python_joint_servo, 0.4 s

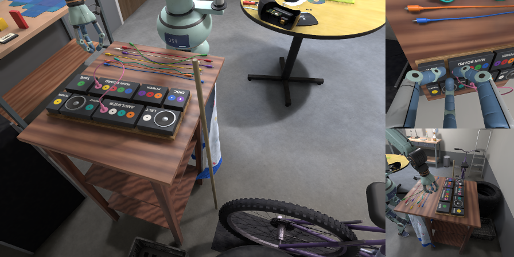R joints 21 24 86 20 55 -86, 541 -148 1012, 21 17 -96, 55 79 26, 16, tips 0 -17 146, 13 8 145, -13 8 145. Torso joints 245. Base. Camera 1195 456 1478, -60 -21 -77, -27 96 -5
arm.servo_j([0.371, 0.411, 1.501, 0.357, 0.965, -1.503])
arm.gripper.move(0.016)
arm.move_thumb(0.000, -0.017, 0.146)
arm.move_index(0.013, 0.008, 0.145)
arm.move_middle(-0.013, 0.008, 0.145)
torso.move(0.245)
base.move(0.000, 0.000, 0.000)

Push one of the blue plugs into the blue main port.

arm.servo_j([0.288, 0.399, 1.675, -0.035, 0.857, -1.494])
arm.gripper.move(0.021)
arm.move_thumb(0.000, -0.018, 0.146)
arm.move_index(0.016, 0.009, 0.147)
arm.move_middle(-0.016, 0.009, 0.146)
